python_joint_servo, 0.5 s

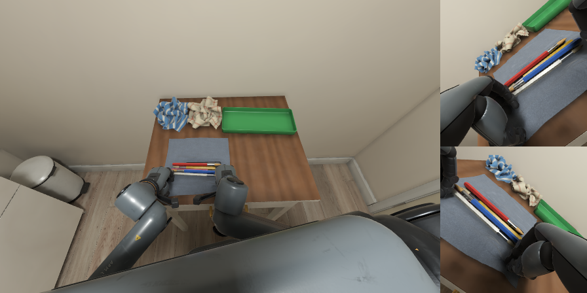R joints -8 30 -59 125 -26 -83 71, 354 -76 817, -1 0 -100, 99 -17 -1, 0, tips 16 45 123, 24 52 125, 6 50 125, -13 47 121. L joints -14 34 -43 128 -10 -63 40, 394 116 817, 3 0 -100, -97 23 -3, 34, tips 16 -21 123, 26 -72 125, 6 -72 124, -15 -72 121. Torso joints 696. Base. Head -13 56. Camera 118 -16 1438, 54 -12 -83, -22 -98 0
right.servo_j([-0.143, 0.526, -1.027, 2.188, -0.457, -1.454, 1.247])
right.gripper.move(0.000)
right.move_thumb(0.016, 0.045, 0.123)
right.move_index(0.024, 0.052, 0.125)
right.move_middle(0.006, 0.050, 0.125)
right.move_ring(-0.013, 0.047, 0.121)
left.servo_j([-0.248, 0.599, -0.752, 2.233, -0.177, -1.091, 0.707])
left.gripper.move(0.034)
left.move_thumb(0.016, -0.021, 0.123)
left.move_index(0.026, -0.072, 0.125)
left.move_middle(0.006, -0.072, 0.124)
left.move_ring(-0.015, -0.072, 0.121)
torso.move(0.696)
base.move(0.000, 0.000, 0.000)
head.move(-0.223, 0.985)

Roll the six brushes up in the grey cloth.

right.servo_j([-0.142, 0.525, -1.026, 2.188, -0.455, -1.455, 1.246])
right.move_thumb(0.020, 0.064, 0.115)
right.move_index(0.023, 0.038, 0.119)
right.move_middle(0.006, 0.044, 0.122)
left.servo_j([-0.250, 0.597, -0.753, 2.226, -0.181, -1.083, 0.709])
left.gripper.move(0.016)
left.move_thumb(0.018, -0.037, 0.120)
left.move_index(0.025, -0.064, 0.123)
left.move_middle(0.006, -0.068, 0.123)
left.move_ring(-0.014, -0.066, 0.121)
